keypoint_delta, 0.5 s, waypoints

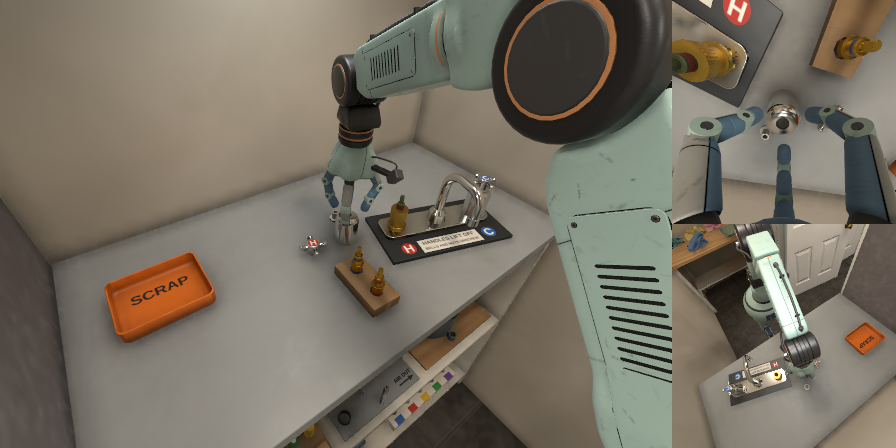R 46 408 536, 0 100 0, -94 0 -35, 55, tips 0 -35 146, 30 18 147, -31 18 147. Base. Camera 490, 3 64 77, 100 -5 0

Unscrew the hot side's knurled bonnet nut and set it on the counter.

R519462504488500461510500539t500504499i495497499m506497499
